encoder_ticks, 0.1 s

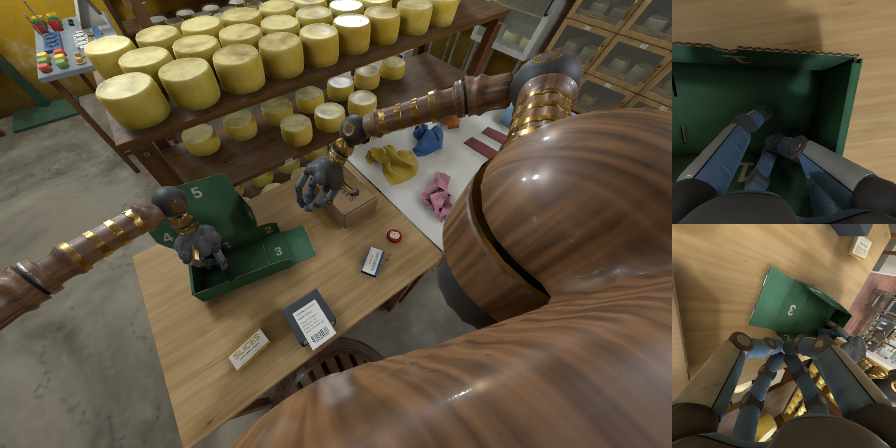R joints 67 93 -117 112 123 -42 -44, 573 -226 156, -2 63 -78, 43 71 56, 9, tips 0 -16 177, 11 -1 176, 0 13 176, -11 -1 175. L joints 36 71 -104 95 80 -88 12, 594 130 36, -24 6 -97, -62 76 20, 0, tips 0 -24 163, 32 -5 189, -12 -25 186, -34 -4 187. Torso joints 376. Base. Camera 93 -41 818, 46 -29 -84, -53 -85 0
2809,3101,715,3320,3448,1567,1543,9,0,-16,177,11,-1,176,0,13,176,-11,-1,175,2460,2854,865,3126,2958,1049,2187,0,0,-24,163,32,-5,189,-12,-25,186,-34,-4,187,376,0,0,2048

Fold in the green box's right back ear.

2801,3101,716,3314,3452,1566,1553,13,0,-18,178,15,0,178,0,15,177,-15,0,178,2454,2845,867,3091,2983,1041,2160,0,0,-26,161,32,-5,189,-3,-29,188,-46,0,190,375,0,0,2048
